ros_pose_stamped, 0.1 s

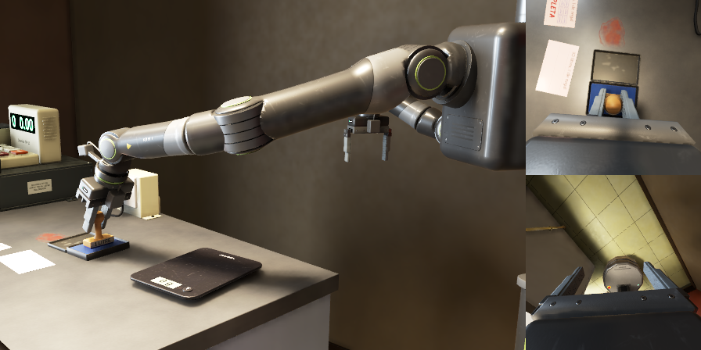R 594 71 1034, 0 0 -100, 0 -100 0, 110. L 371 842 950, 35 28 -89, 60 -80 -2, 26. Camera -894 828 1318, 94 -28 -20, -28 -96 1
right_pose: {position: {x: 0.5945, y: 0.0708, z: 1.0344}, orientation: {x: -1.000, y: 0.001, z: 0.001, w: 0.000}}
right_gripper: {position: 0.1100}
left_pose: {position: {x: 0.3705, y: 0.8418, z: 0.9501}, orientation: {x: -0.924, y: -0.304, z: -0.216, w: 0.080}}
left_gripper: {position: 0.0259}

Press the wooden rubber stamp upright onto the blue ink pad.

right_pose: {position: {x: 0.5953, y: 0.0728, z: 1.0342}, orientation: {x: -1.000, y: 0.001, z: 0.001, w: 0.000}}
left_pose: {position: {x: 0.3690, y: 0.8417, z: 0.9448}, orientation: {x: -0.924, y: -0.311, z: -0.213, w: 0.072}}
left_gripper: {position: 0.0659}
